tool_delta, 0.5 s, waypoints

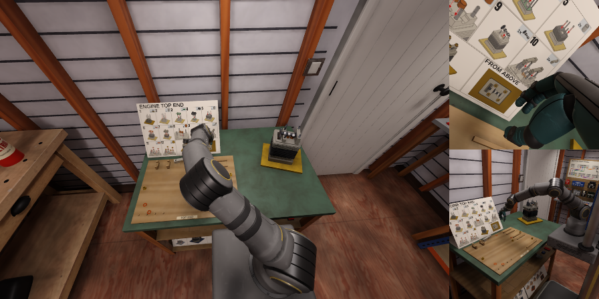R -80 617 553, 1 100 0, 18 0 98, 29, tips 12 19 104, 20 60 105, 5 60 105. Base. Camera 745, 0 76 65, 100 0 0

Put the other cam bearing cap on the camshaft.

R617482555500501449501t500500500i500499499m500500500 B500500500
